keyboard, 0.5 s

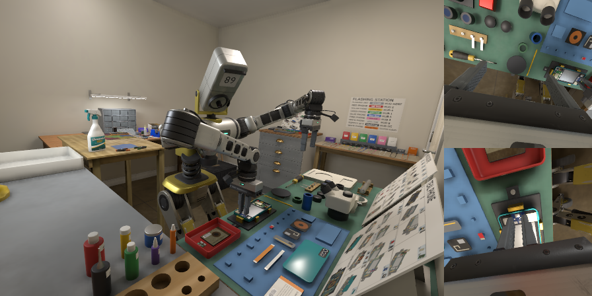R 103 385 695, 0 100 -1, -74 1 67, 14. L 391 172 898, 0 100 0, -65 0 -76, 110. Base. Camera 430, 1 22 98, 100 -6 0

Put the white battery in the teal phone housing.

R> d4 r12 s17 q2
